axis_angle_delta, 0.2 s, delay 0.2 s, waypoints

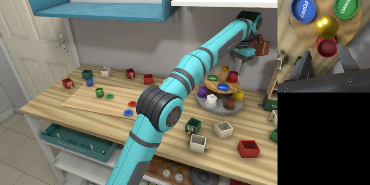R 701 -618 178, 0 0 -100, 90 44 0, 54. Camera -154 -244 641, 82 10 -57, 8 -100 -6

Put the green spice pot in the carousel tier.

position: -7.1 1.5 2.0; rotation: 0.01 0.00 1.00 16.9
